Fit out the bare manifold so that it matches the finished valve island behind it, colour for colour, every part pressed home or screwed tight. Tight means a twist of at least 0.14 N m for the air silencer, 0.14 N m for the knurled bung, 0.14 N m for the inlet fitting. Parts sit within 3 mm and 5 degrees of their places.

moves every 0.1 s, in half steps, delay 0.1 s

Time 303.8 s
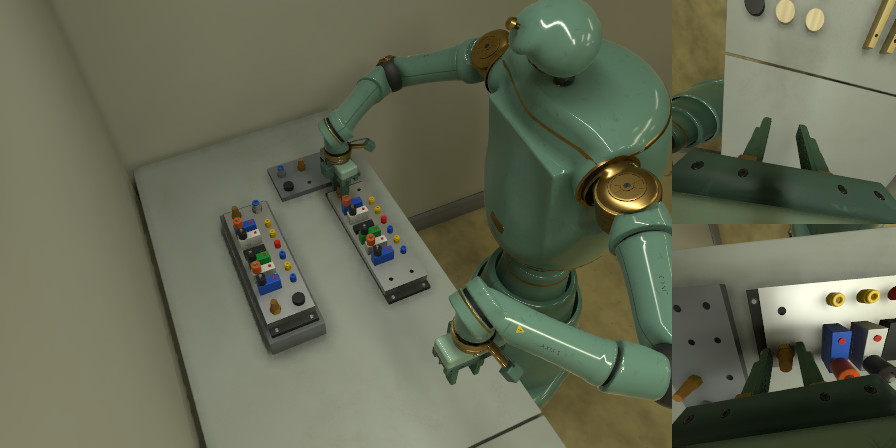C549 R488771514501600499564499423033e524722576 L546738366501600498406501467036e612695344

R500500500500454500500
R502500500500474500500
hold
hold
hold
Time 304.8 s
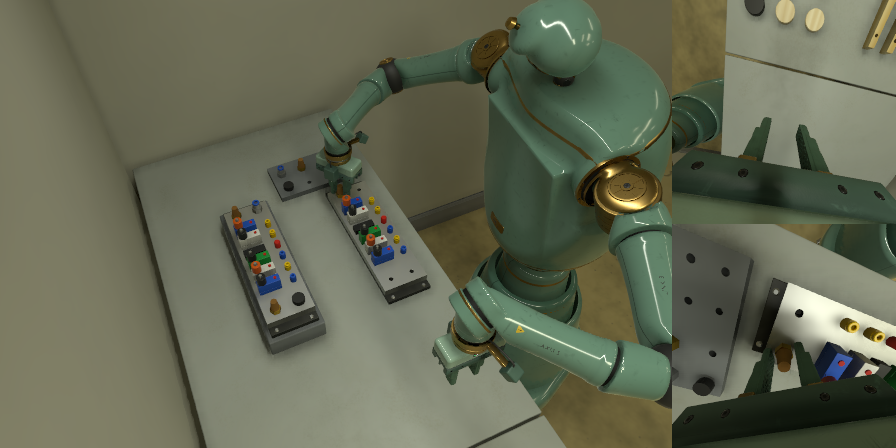C549 R488771514501600500584499445025e524722576 L546738366501600498406501467036e612695344

R500498500500502500496
hold
hold
R500498500500516500500
R500498500500534500506
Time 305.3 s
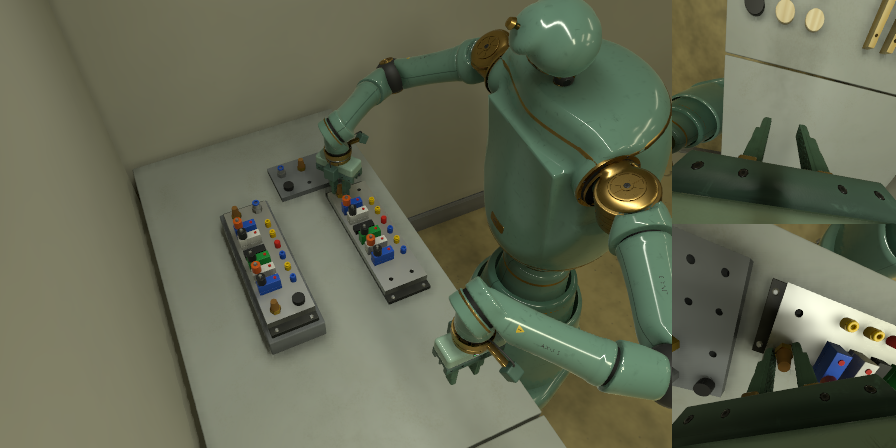C549 R488771514501600500581499442024e524722576 L546737366501600498406501467036e612695344

R500498500500556500500
R500498500500572500500
R500498500500586500500e498496504
R500498502500596500500
R500498502500598500500
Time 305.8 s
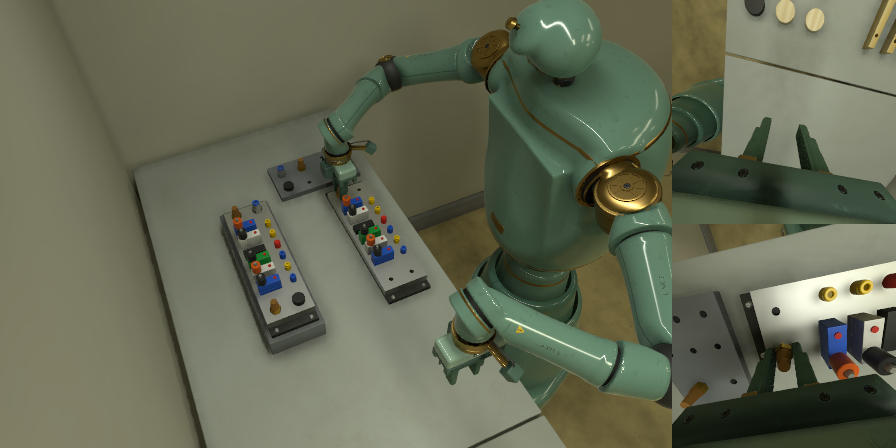C549 R488771513501600499527499404024e523721576 L546738366501600498406501467036e612695344

R500498502500600500500
R500498502500600500500
R500498502500600500500
R502498502500600500500
R502498502500600500500
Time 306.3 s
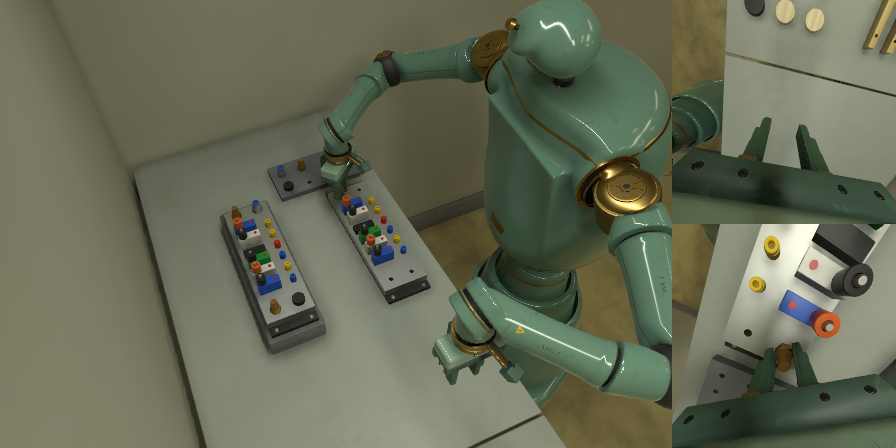C549 R488771512500600498441499419024e522717577 L546738366501600498406501467036e612695344

R500498502500602500500
R500498502500600500500
R500498502500600500500
R502498502500600500500e498496500
R502498502500600500500
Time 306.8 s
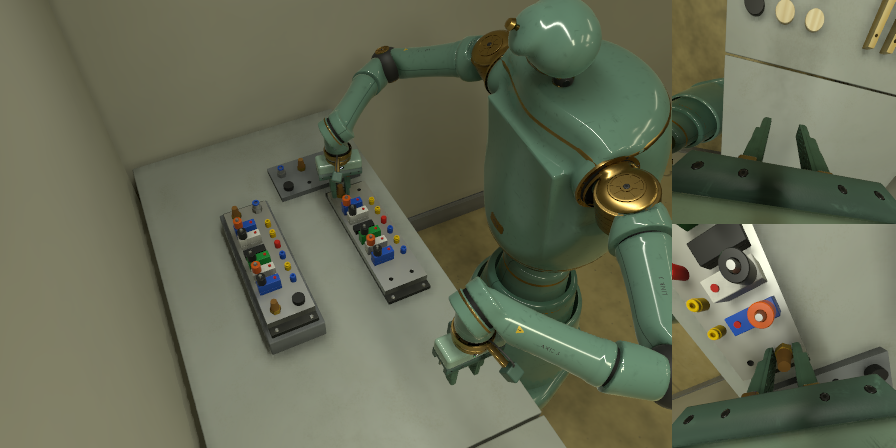C549 R487771512499600499400499497024e521715578 L546738366501600498406501467036e612695344

R502498502500600500500
R502498502500600500500
R502498502500600500500
R502498502500600498500
R502498502500602498500
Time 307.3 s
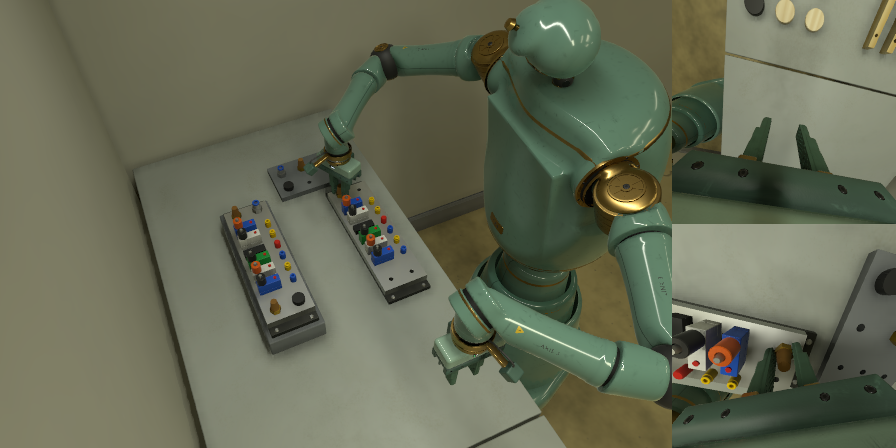C549 R486771513498600500437499577024e520712578 L546738366501600498406501467036e612695344

R502498502500600500500
R502498502500600500500
R502498502500600500500
R502498502500600500500
R502498502500600500500
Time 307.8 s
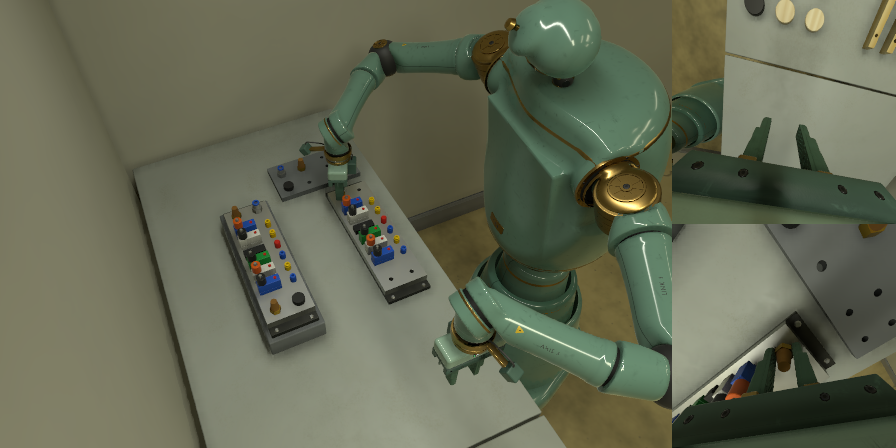C549 R487772514499600501522499598024e519710578 L546738366501600498406501467036e612695344

R502498502500598500500
R502498502500592500500
R502498500500582500500
R502498500498564500500
R502498500498548500500
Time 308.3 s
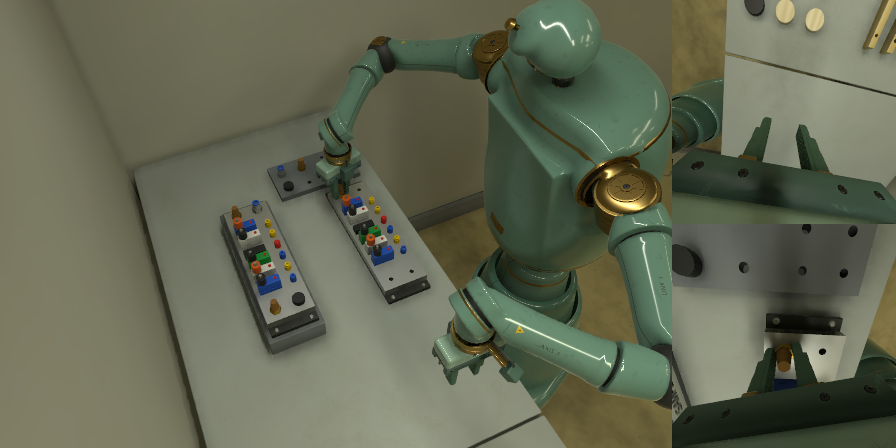C549 R487772514500600501584499555024e519708578 L546738366501600498406501467036e612695344

R502498500500526500500
hold
hold
R500498500500500500514
R500498500500500500509
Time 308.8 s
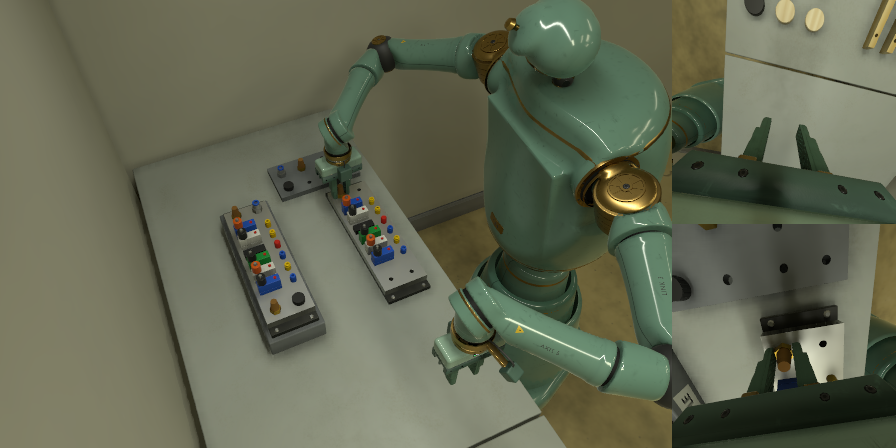C549 R487772514501600501589499545038e518707578 L546738366501600498406501467036e612695344

hold
hold
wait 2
R502500500500484500500
R502500500500464500500
R502500500500444500500
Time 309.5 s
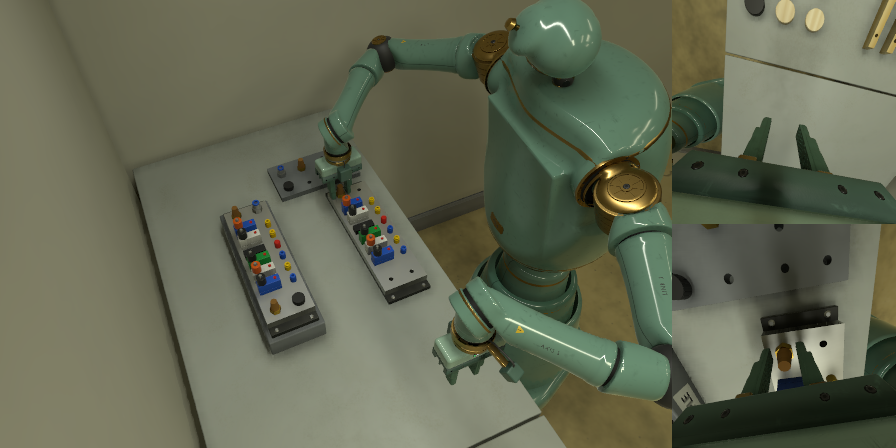C549 R487772514500600501586499552033e519707578 L546738366501600498406501467036e612695344

R500498502500428500500
R500498502500414500500
R500498502500404500500
R502500500500400500500
R502500500500400500500e506516498
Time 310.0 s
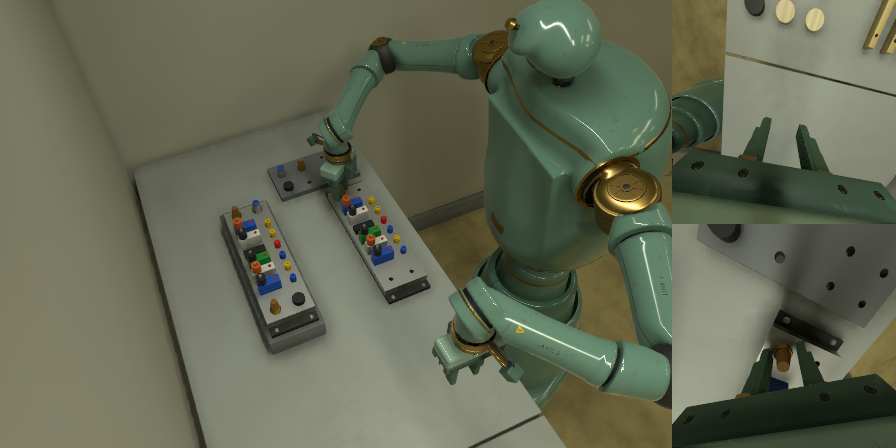C549 R487771514500600501529499596033e519709578 L546738366501600498406501467036e612695344

R500500500500400500500
R500500500500400500500
R502500500500400500500
R502500500500400502500
R500500500500400502500
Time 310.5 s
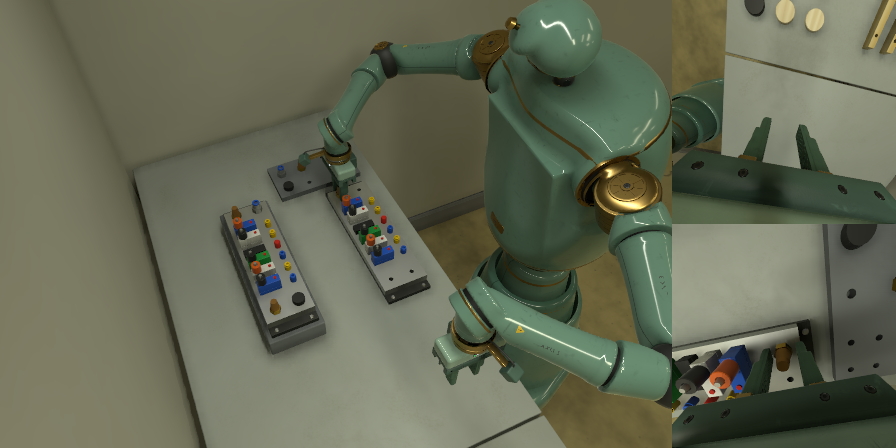C549 R486772513499600500450499587033e520712578 L546738366501600498406501467036e612695344

R500498500502400500500
R500498500502400500500
R500498500500400500500
R502498500500400500500
R502500500500400500500
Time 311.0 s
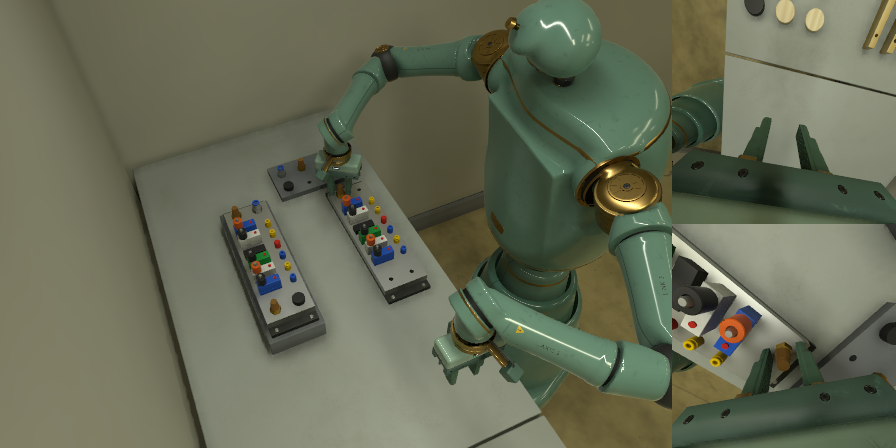C549 R487771512499600499400499505033e521714577 L546738366501600498406501467036e612695344

R502500500500400500500
R500498502500400502500
R502500502500400502500
R502500500500400500500e506516496
R500500500500400500500
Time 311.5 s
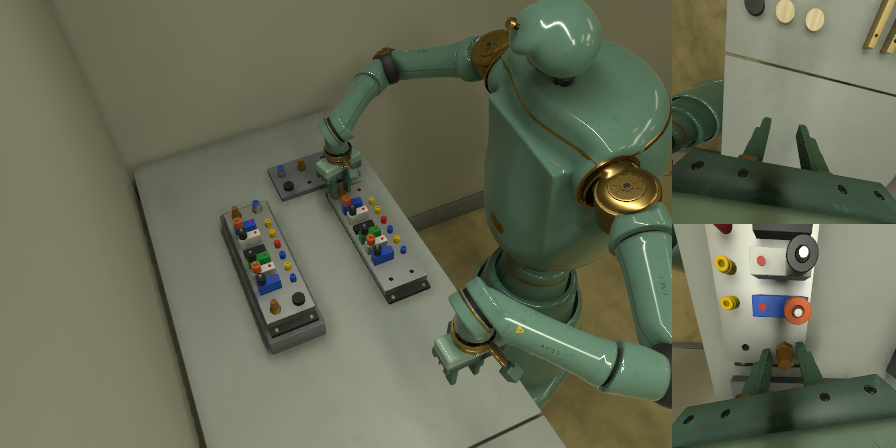C549 R488771513499600498428498431033e522716577 L546738366501600498406501467036e612695344

R500500500500400500500
R500500500500400500500
R500500500500400500500
R500498500500400502500
R500498500500400502500
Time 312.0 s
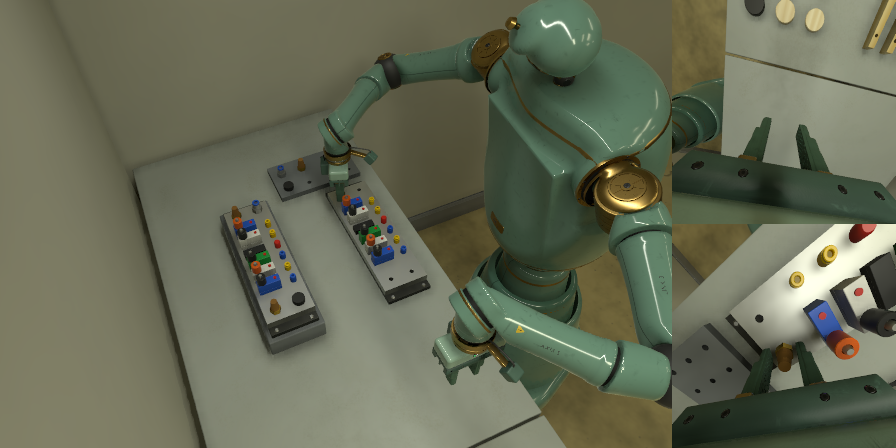C549 R488772513501600499519499402033e523720576 L546738366501600498406501467036e612695344

R502498500500408500500
R500498500500418500500
R500498500500434500500e504514496
R500500500500454500500
R502500500500476500500
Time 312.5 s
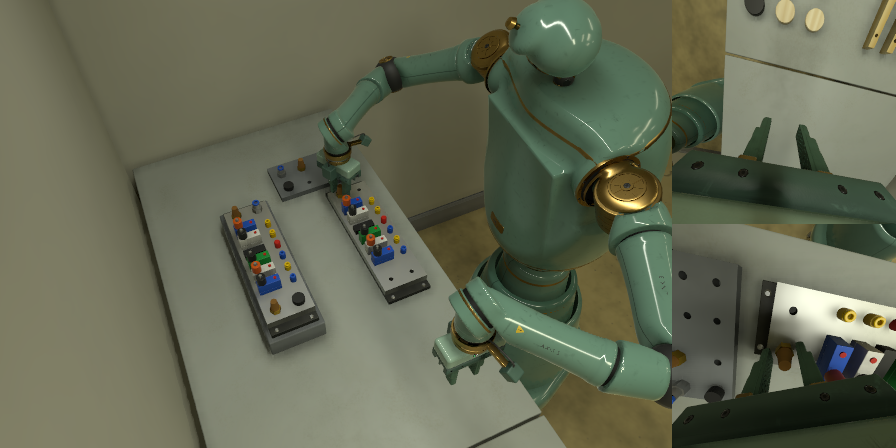C549 R488771514501600500580499440033e524723575 L546738366501600498406501467036e612695344

hold
hold
R502500500500500500500
R502500500500500500496
hold
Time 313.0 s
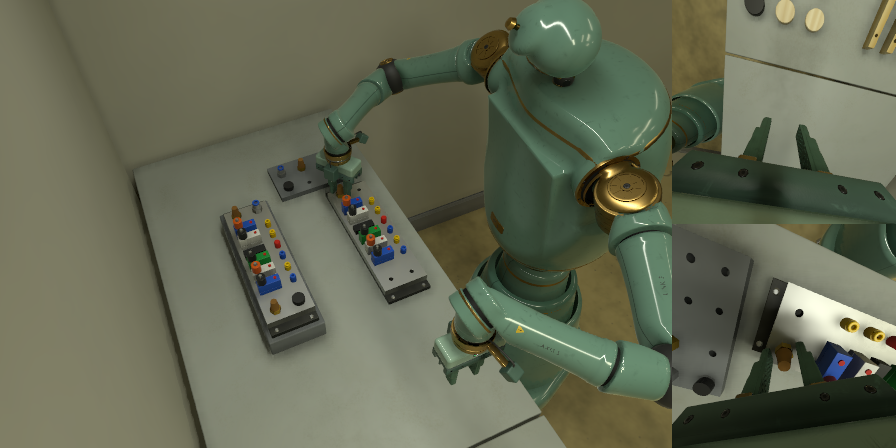C549 R488771513501600500584499445029e524723575 L546738366501600498406501467036e612695344

R500500500500500500496
hold
R502500500500500500496
hold
hold
hold
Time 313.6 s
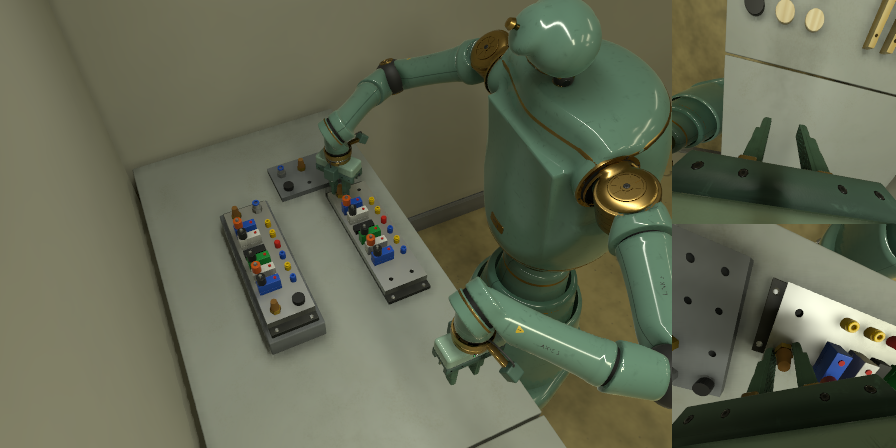C549 R488772513501600500584499445024e524723575 L546738366501600498406501467036e612695344

R502500500500516500500
R502502500500534500500
R502502500500556500500
R502500500500574500500
R502500500500588500500
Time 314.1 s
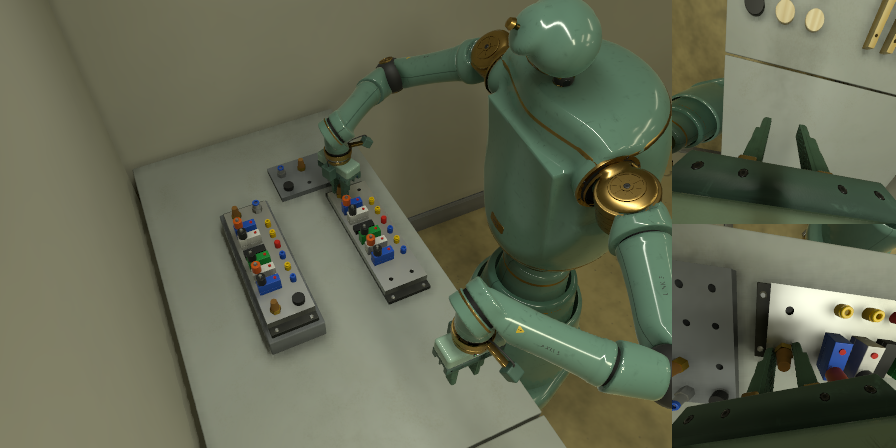C549 R488772513501600499564499423024e524722576 L546738366501600498406501467036e612695344

R500500500500596500500
R502502500500598500500
R502502500500600500500
R502502500500600500500
R502500500500600500500
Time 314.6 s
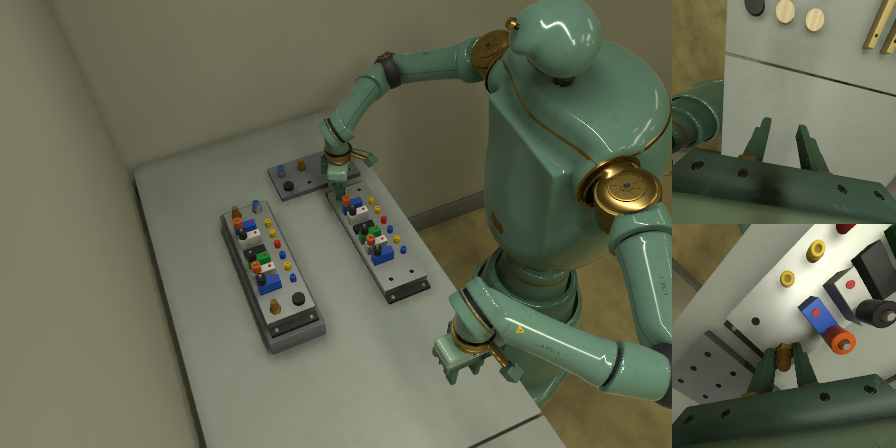C549 R488772512500600499483499402024e522719577 L546738366501600498406501467036e612695344

R502502500500600500500
R502502500498600498500
R502502500498602498500e500498502
R502502500500600500500
R502502500500600500500
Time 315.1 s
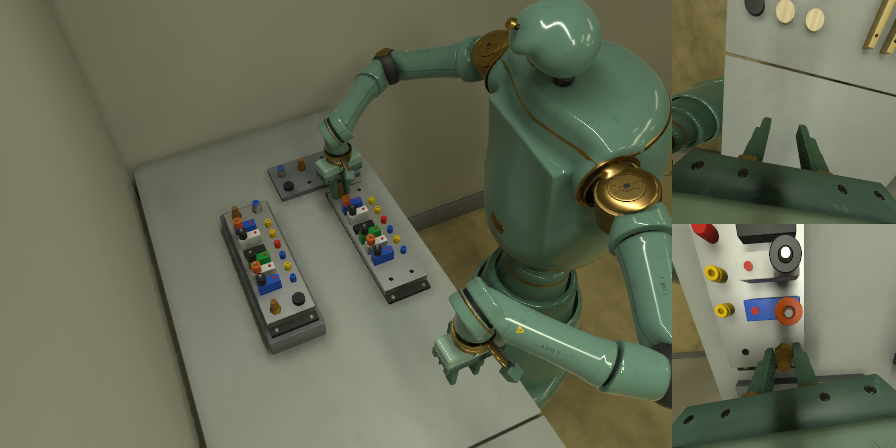C549 R487772512499600499411498454024e522716577 L546738366501600498406501467036e612695344

R502502500500600500500
R502502500500600498500
R502502500500600498500
R502502500500600500500
R500502500498598500500
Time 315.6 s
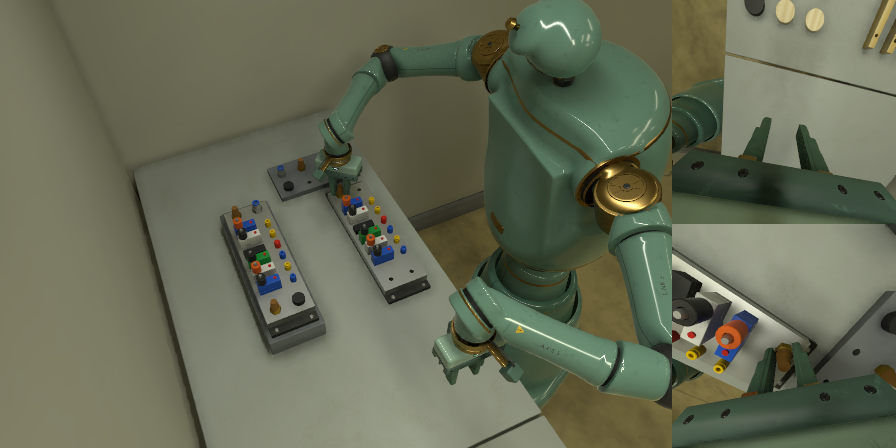C549 R487772513498600500413498550024e520713577 L546738366501600498406501467036e612695344

R502502500498598500500
R502502500500600500500
R502502500500600498500
R502502500498600498500
R502502500498600500500
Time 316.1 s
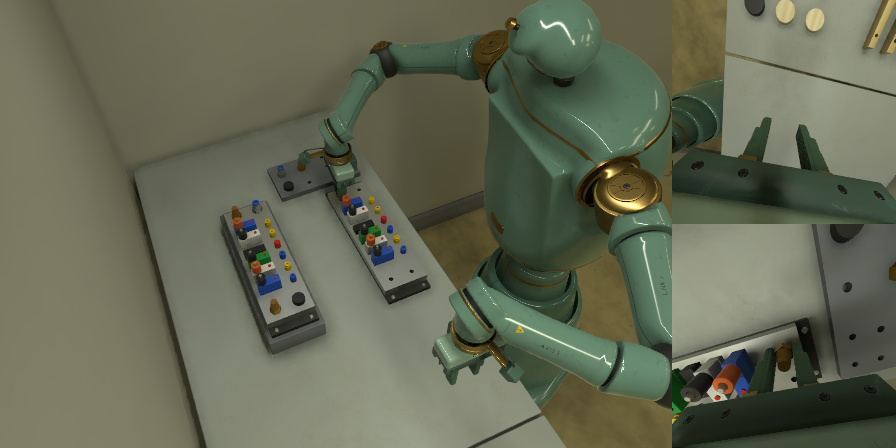C549 R486772513499600501485499599024e520711578 L546738366501600498406501467036e612695344

R502500500500602500500
R502500500500600500500
R502500500500600500500
R502502500500592500500
R502502498500582500500
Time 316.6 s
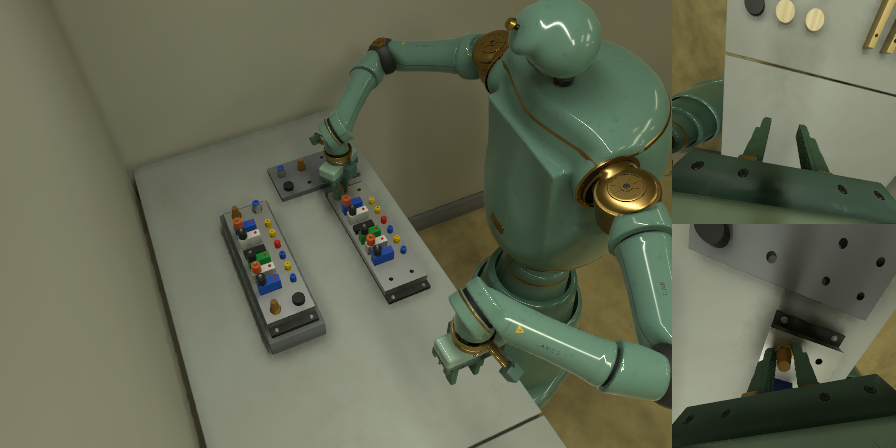C549 R487772514500600502567499574024e519708578 L546737366501600498406501467036e612695344

R502502498498566500500
R502502498498548500500
R502502498500526500500
hold
hold
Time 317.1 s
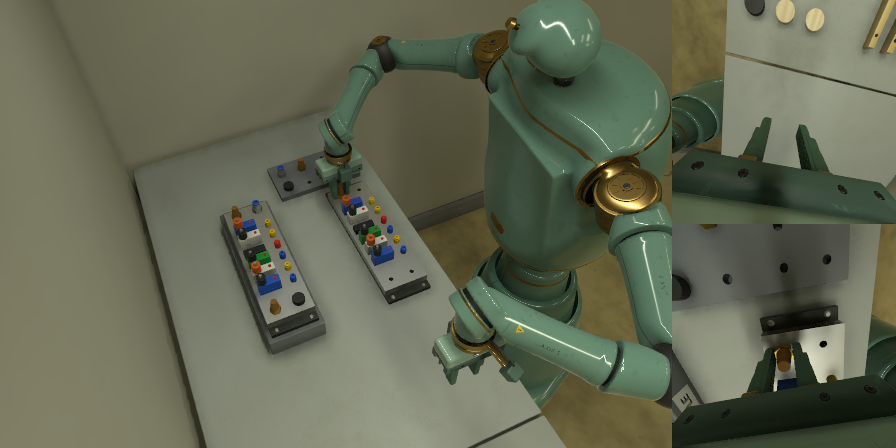C549 R487772514500600501589499545024e518707578 L546737366501600498406501467036e612695344

R502502498498498500515
R502502498498498500509
R500500500500500500496
hold
hold
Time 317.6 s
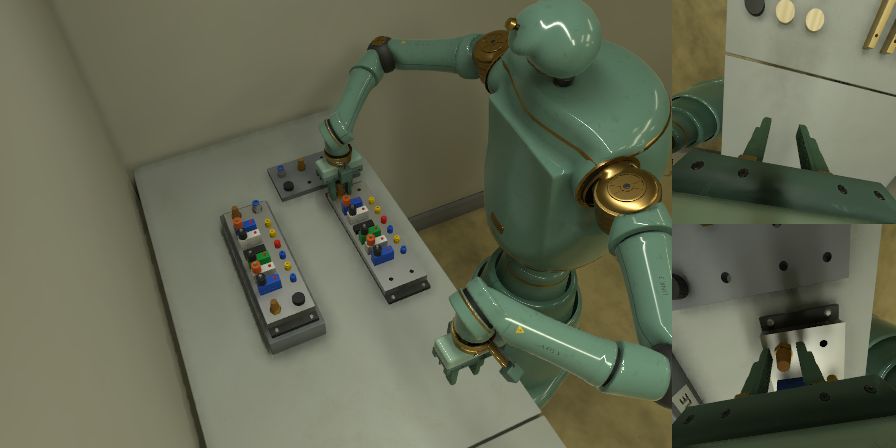C549 R488772514500600501589499545035e518708578 L546737366501600498406501467036e612695344

hold
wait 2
R500498502500482500500
R502498502500464500497
R502498502500444500500e504512500
R500500500500428500500
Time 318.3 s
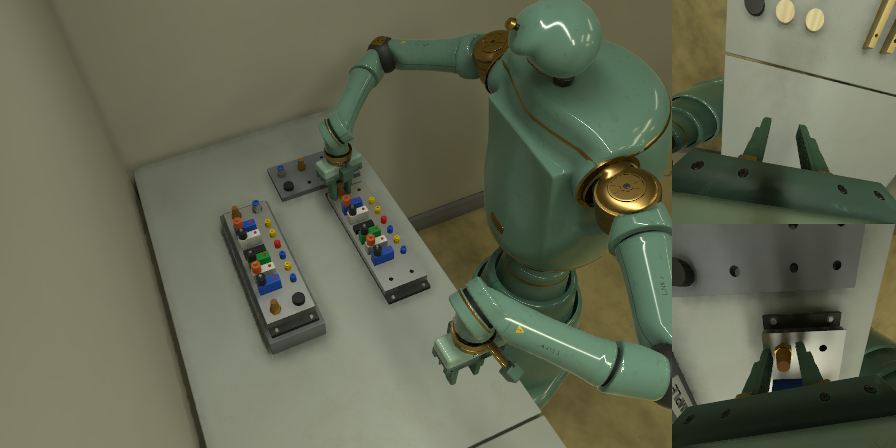C549 R487772514500600501577499564032e519708578 L546738366501600498406501467036e612695344

R500500500500414500500
R500500500500406500500
R502498500500400500500
R502498500500398500500
R500500500500400500500
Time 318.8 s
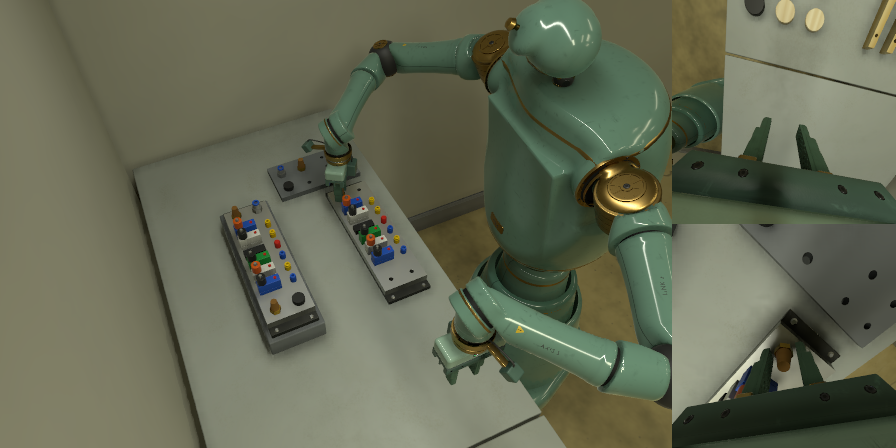C549 R487772514499600501502499600032e520711578 L546737366501600498406501467036e612695344

R500500500500400500500
R502500500500400500500
R502498500500400502500
R502498500500400502500
R502500500502400500500
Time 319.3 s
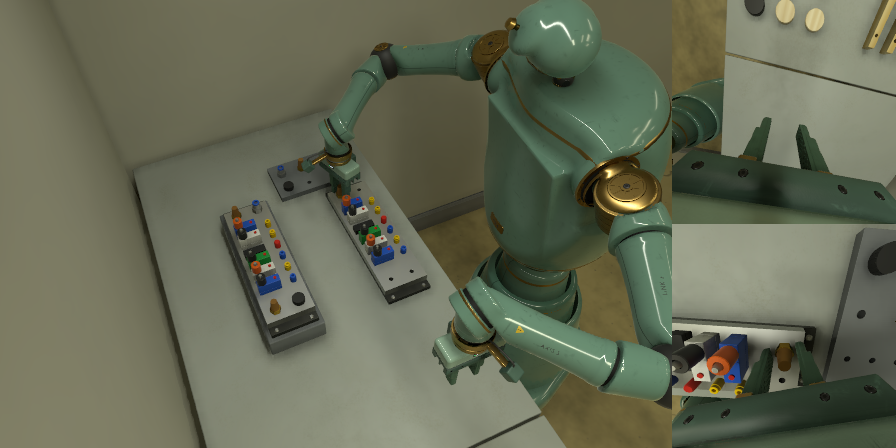C549 R487772513498600500422499563032e521713578 L546737366501600498406501467036e612695344

R500500498502400500500
R500500500500400500500
R500498502500400500500
R500498502500400500500
R500498500500400500500
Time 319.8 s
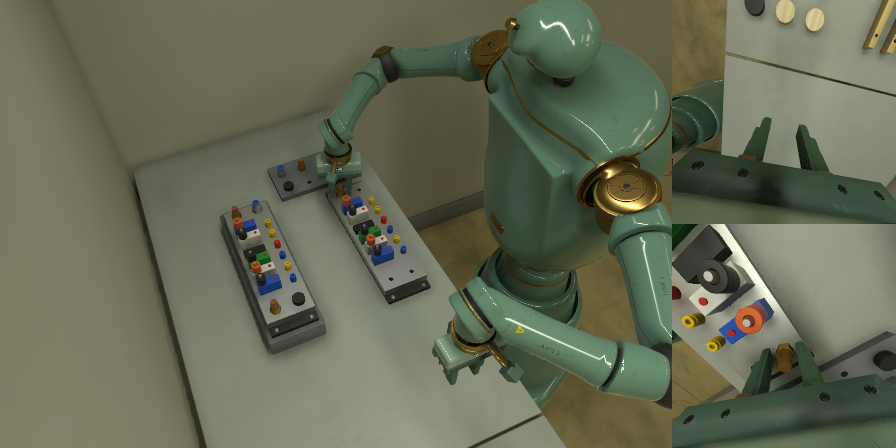C549 R487772512499600499403499478032e521715577 L546737366501600498406501467036e612695344

R500498500500400502500
R502500500500400502500e506516498
R502500500500400500500
R500500500500400500500
R500498502500398500500
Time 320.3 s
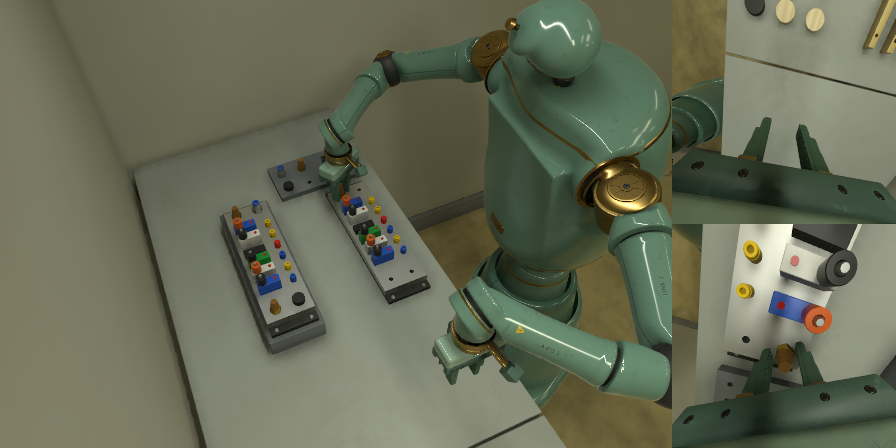C549 R488772512500600498450499414032e522718577 L546738366501600498406501467036e612695344

R502498502500400500500
R502500500500400500500
R500500500500400502500
R500498500500402502500
R502500500500408500500e506516494
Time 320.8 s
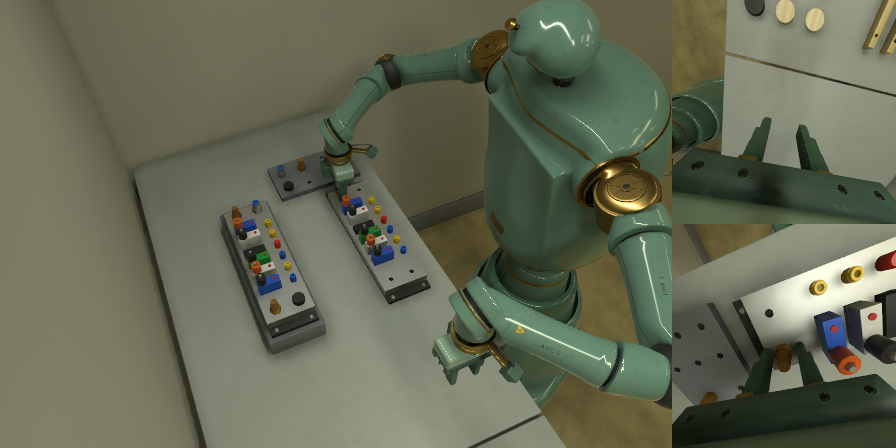C549 R489772513501600499546499411032e523720576 L546738366501600498406501467036e612695344

R500500500500418500500
R500500500500436500500
R500500500500454500500
R500498500500476500500
R500498500500492500500
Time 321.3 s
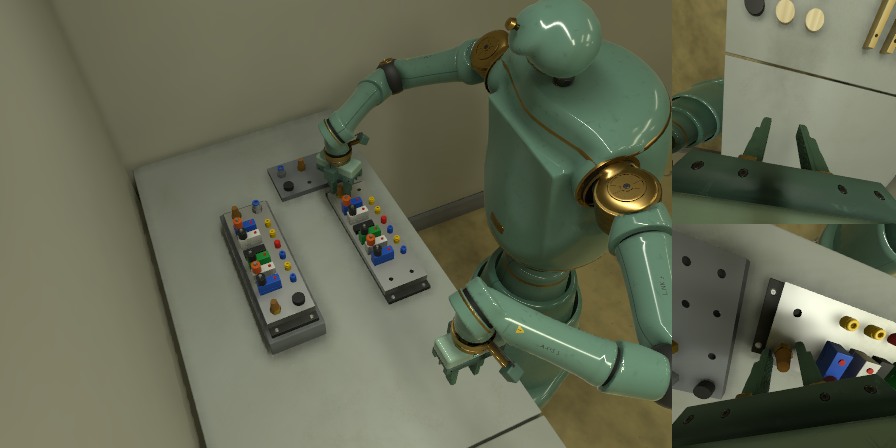C549 R488772513501600500584499445032e524723575 L546738366501600498406501467036e612695344

hold
hold
R502500502500500500496
hold
hold
R500498500500500500496
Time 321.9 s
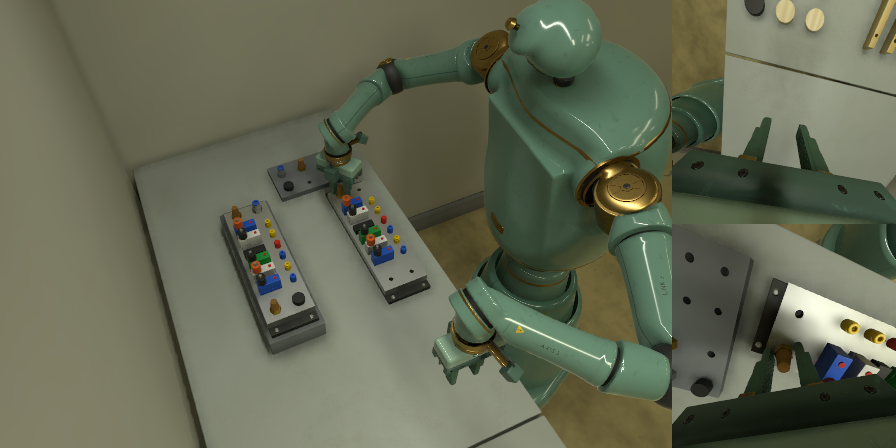C549 R488772514502600500584499446028e524723576 L546738366501600498406501467036e612695344

hold
R500500500500500500496
hold
hold
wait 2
R502500500500516502500
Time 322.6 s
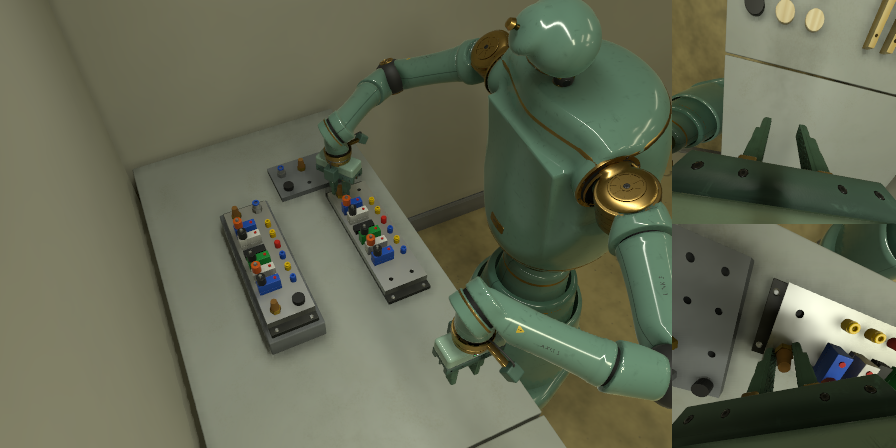C549 R488772514502600500584499446024e524723575 L546738366501600498406501467036e612695344

R502500500500536502500
R502500500500558500500
R502500500500574500500
R500500500500586500500
R500500500500594500500
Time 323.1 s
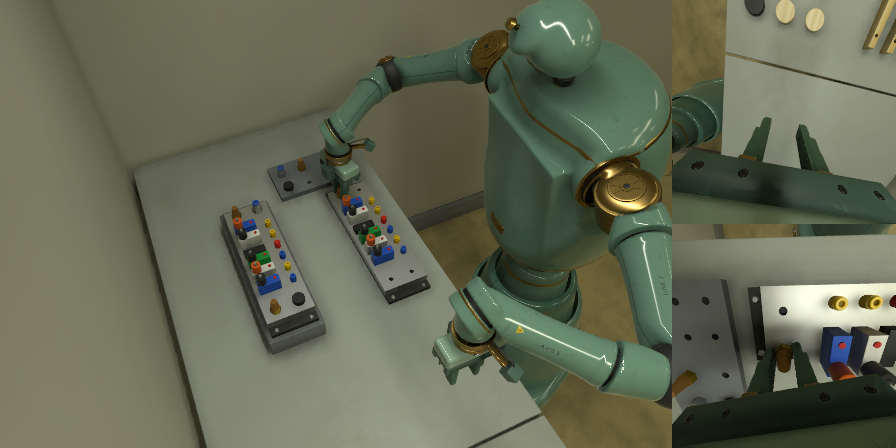C549 R488772513501600499544499410024e523721576 L546738366501600498406501467036e612695344

R500500500500600500500
R500500500500602500500
R500500502500602500500
R500500502498602500500
R500500502500600500500e500496502
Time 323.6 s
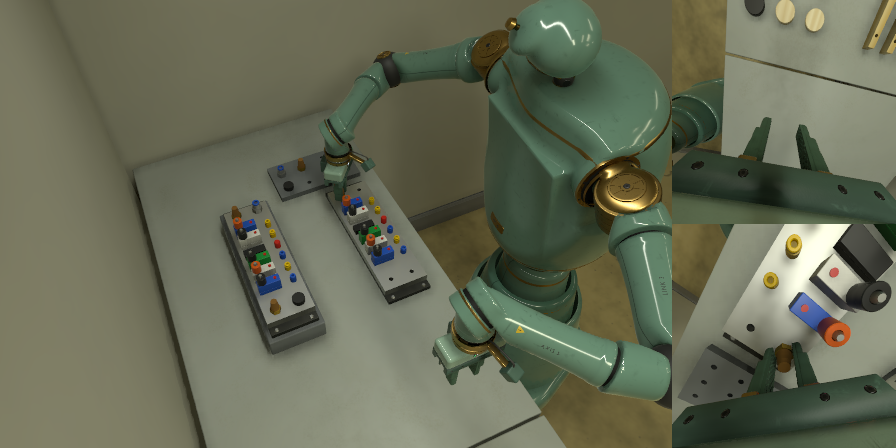C549 R488772512500600498455498410024e522718577 L546738366501600498406501467036e612695344

R500500502500600500500
R502500502500602500500
R502500502500602500500
R502500502500602500500
R502500502500602500500
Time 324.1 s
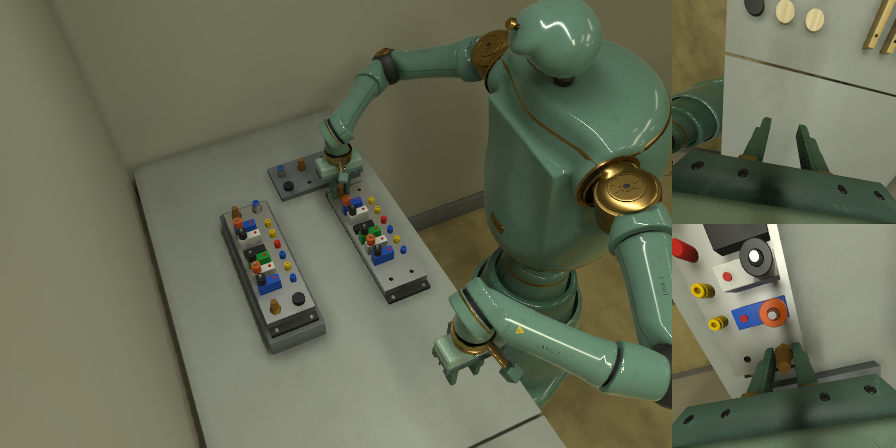C549 R487772512498600499404498472024e522716577 L546738366501600498406501467036e612695344

R502500502500602498500
R504500502500600498500
R504500502500600500500
R504500502500602500500
R504500502500602498500
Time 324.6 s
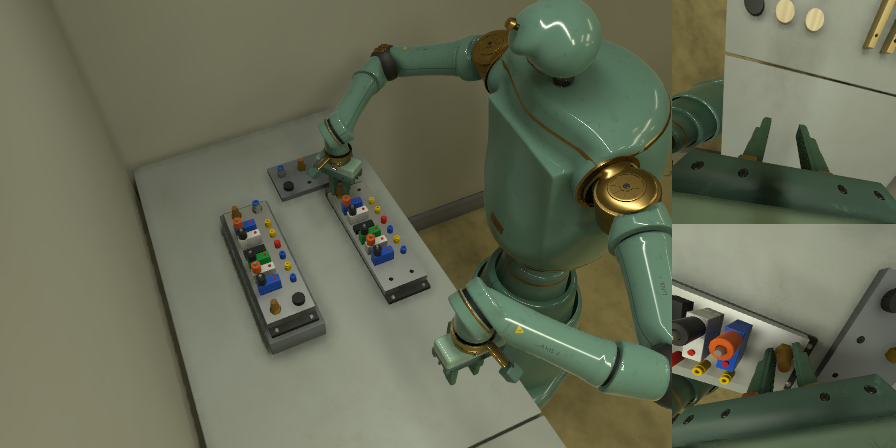C549 R486772513498600500425498567024e520713578 L546738366501600498406501467036e612695344

R504500502500600498500
R504500502500594498500
R504500502500584500500
R504500502500564500500
R504500502500546498500
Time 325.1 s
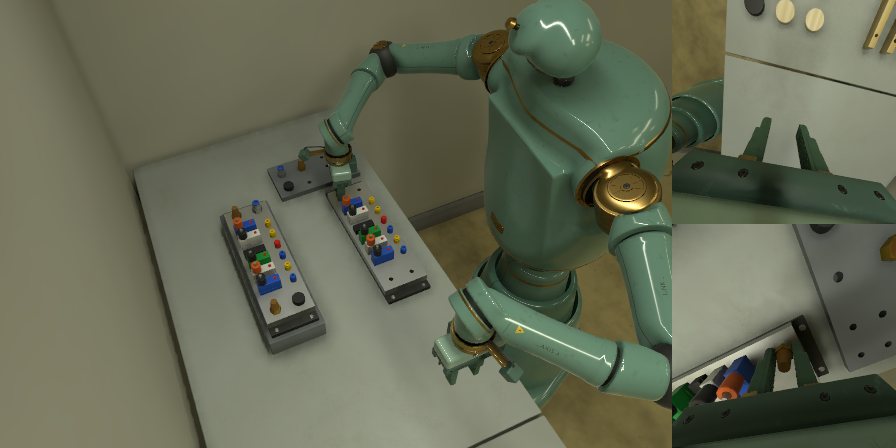C549 R486772514498600501494499600024e520711578 L546738366501600498406501467036e612695344

R504498500500526498500
hold
hold
hold
R504498500500538500500
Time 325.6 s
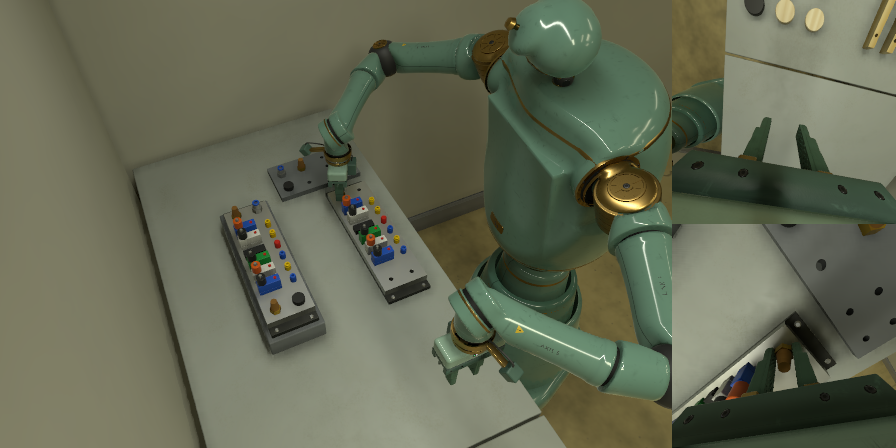C549 R486772514499600502506499600024e519710578 L546738366501600498406501467036e612695344

R504498500498576500500
R504500500498594500500e500498502
R504500500500594500500
R504500500500596498500
R504500500498590498500
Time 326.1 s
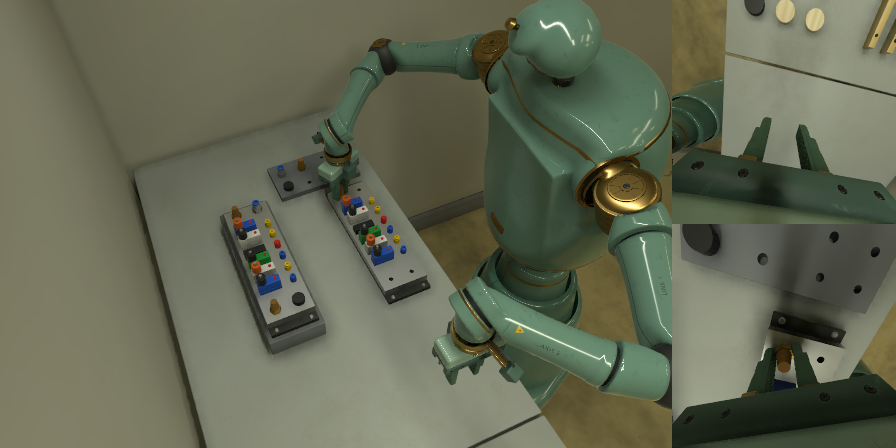C549 R487772514500600501574499567024e519709578 L546738366501600498406501467036e612695344

R504500500498558500500
R502500500500522500500
hold
hold
R502500500500500500514
R502500500500500500509
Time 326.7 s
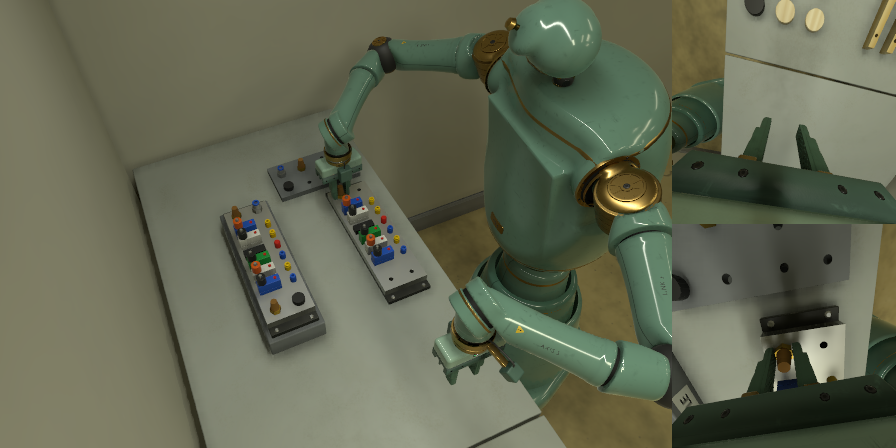C549 R487772514500600501589499545024e519708578 L546738366501600498406501467036e612695344

hold
hold
hold
hold
R502498500500482500500
R502498500500464500500
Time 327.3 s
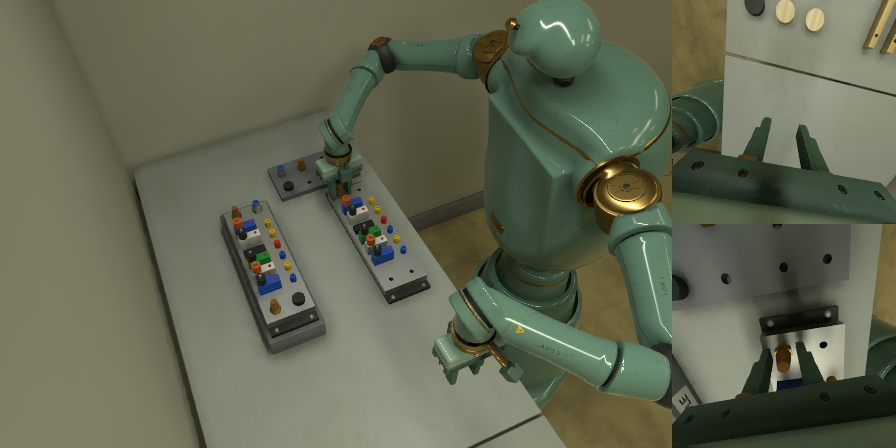C549 R488772514500600501587499549033e519708578 L546738366501600498406501467036e612695344

R500498500500444500500
R500500500500428500500
R500500500500414500500
R502500500500404500500
R502498500500400500500
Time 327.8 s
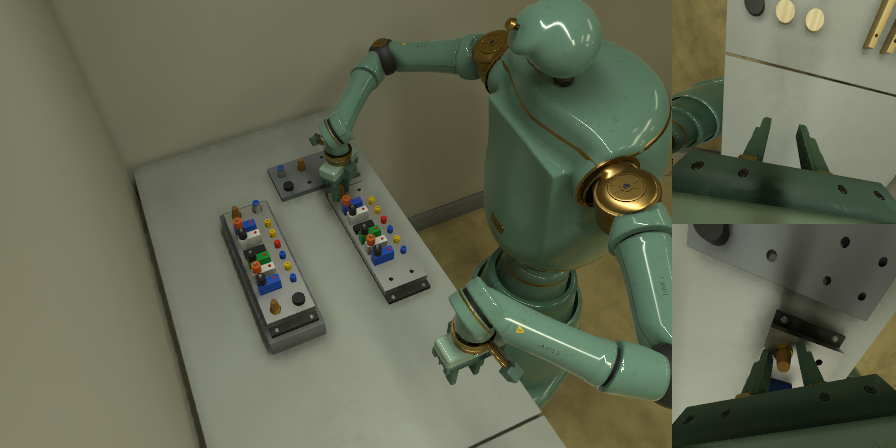C549 R487772514500600501537499593033e519710578 L546738366501600498406501467036e612695344

R500498500500400500500
R500500500500400500500
R500500500500400500500
R500498500500400502500
R502500502500400502500
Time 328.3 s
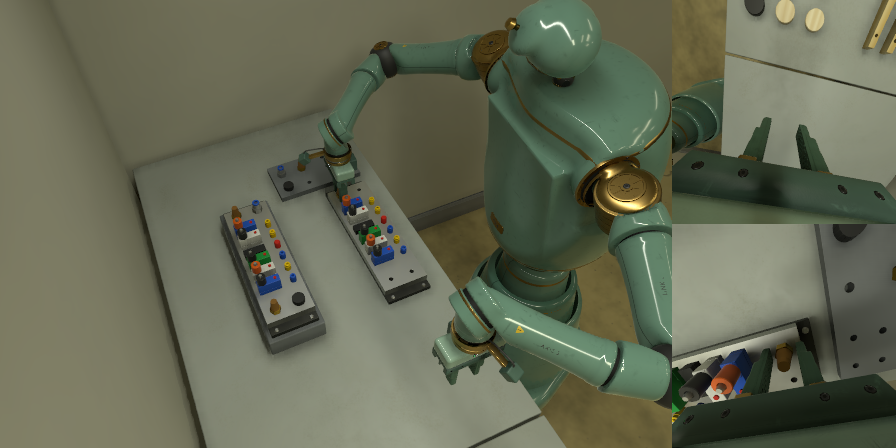C549 R486772513499600500450499587033e520712578 L546738366501600498406501467036e612695344

R502500502502400500500
R500500500502400500500e504516496
R500500498500398500500
R500500500500400500500
R502498500500400500500
